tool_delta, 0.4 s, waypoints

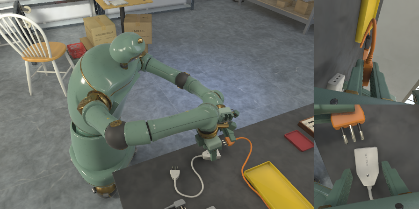R 200 712 568, 20 98 7, 29 1 -96, 52. L 286 680 598, 19 20 -96, 7 -98 -19, 13. Camera 741, 0 64 77, 100 0 0

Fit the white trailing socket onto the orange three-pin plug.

R499500502498504506500 L500500500500500500487
